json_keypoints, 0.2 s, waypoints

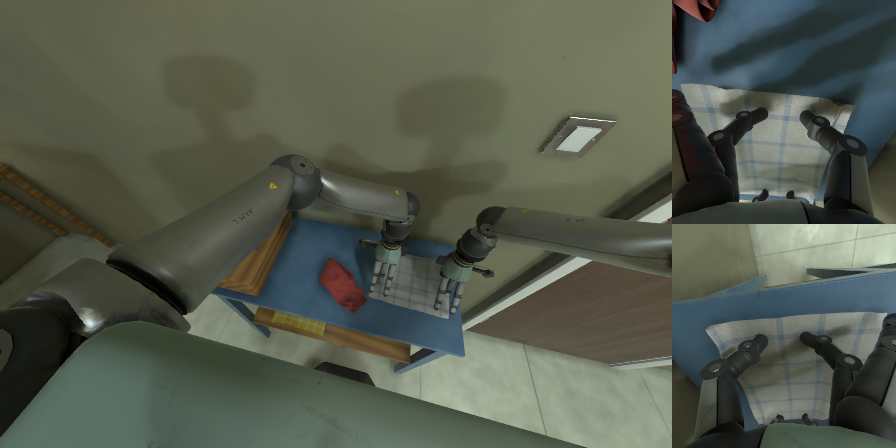R 521 -261 18, 0 0 -100, -100 6 0, 36, tips 0 -28 145, 23 102 129, 0 26 146, -23 103 129. L 530 -58 18, 0 0 -100, 100 -5 0, 37, tips 0 28 145, 23 -103 129, 0 -26 147, -23 -103 129. Base. Camera 128 16 730, 60 14 -78, 23 -97 0
{"right": {"points": [521.1, -261.4, 137.8, 549.3, -263.0, 17.8, 493.1, -259.6, 17.8], "thumb": [0.0, -28.0, 144.7], "index": [23.0, 102.5, 128.9], "middle": [0.0, 26.0, 146.2], "ring": [-23.0, 102.5, 129.0]}, "left": {"points": [530.4, -57.8, 138.1, 558.1, -59.1, 17.9, 501.6, -56.3, 18.2], "thumb": [0.0, 27.9, 144.8], "index": [23.0, -102.7, 129.1], "middle": [0.0, -26.3, 146.7], "ring": [-23.0, -102.9, 128.9]}, "base": [0.0, 0.0, 0.000]}

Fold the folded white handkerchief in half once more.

{"right": {"points": [521.4, -261.6, 134.6, 548.9, -263.1, 14.5, 493.3, -259.7, 14.7], "thumb": [0.0, -27.6, 144.8], "index": [23.0, 102.2, 129.2], "middle": [0.0, 25.1, 147.1], "ring": [-23.0, 102.0, 129.7]}, "left": {"points": [530.2, -57.9, 135.8, 556.9, -59.2, 15.7, 502.1, -56.5, 16.0], "thumb": [0.0, 26.9, 144.8], "index": [23.0, -102.6, 129.2], "middle": [0.0, -24.3, 146.6], "ring": [-23.0, -103.1, 129.0]}, "base": [-0.1, -0.2, 0.000]}
